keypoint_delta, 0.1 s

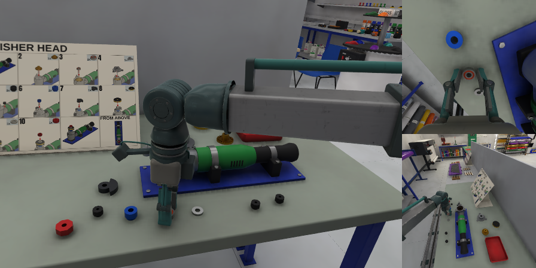R -41 388 438, 0 100 0, 13 0 99, 36. Base. Camera 403, 3 44 90, 100 -7 0

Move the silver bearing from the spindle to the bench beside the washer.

R500501500500499495501499504 B500500500
